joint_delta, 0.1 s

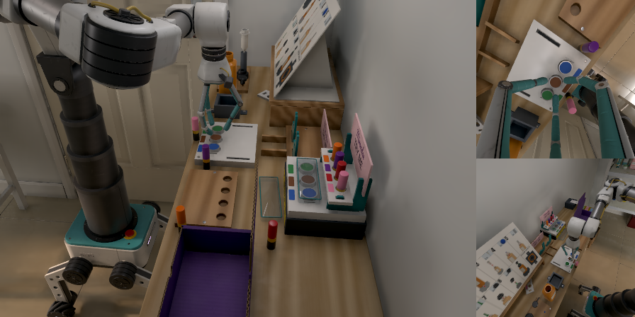R joints 85 40 -103 130 76 -81 -91, 425 -72 907, 0 0 -100, -100 -6 0, 40, tips 0 -26 199, 23 13 200, -23 13 199. Torso joints 416. Base. Camera 572 -964 1486, -8 79 -61, 99 10 1

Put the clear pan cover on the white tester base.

R540536527491572478532518t500489500i509506500m491506500 B500500500
